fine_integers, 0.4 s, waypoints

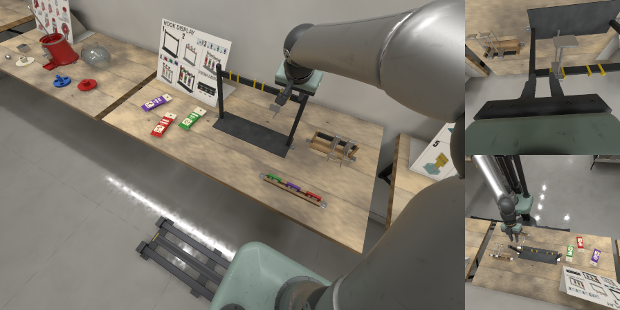R 526 262 294, 49 1 -87, -1 100 0, 26. Base. Camera -6 185 694, 49 28 -83, 49 -87 0
52646,26188,29389,-62,26320,79,2607,0,0,0

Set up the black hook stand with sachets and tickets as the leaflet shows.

54878,13985,22276,46,26119,80,2607,-2,1,0
